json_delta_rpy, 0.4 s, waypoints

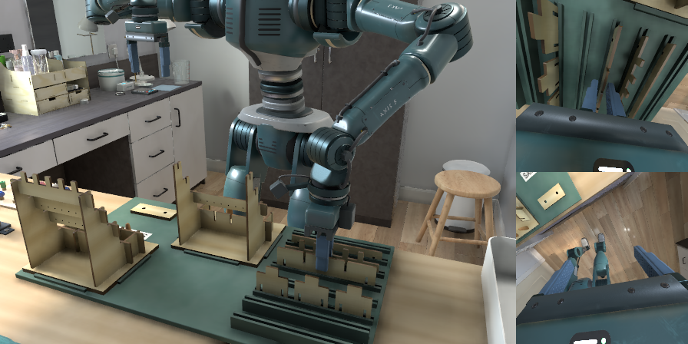R 298 -198 312, 1 0 -100, 0 -100 0, 110. L 444 415 51, 1 0 -100, -97 -26 -1, 16. Base. Camera 1035 727 487, -73 -57 -38, -61 79 -1

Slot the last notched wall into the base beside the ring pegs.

{"right": {"position": {"x": 0.1, "y": -0.1, "z": 0.3}}, "left": {"position": {"x": 0.2, "y": -0.3, "z": 0.0}, "grip": 0.00}, "base": {"forward": -0.1, "left": -0.1, "turn_left": 0.0}}
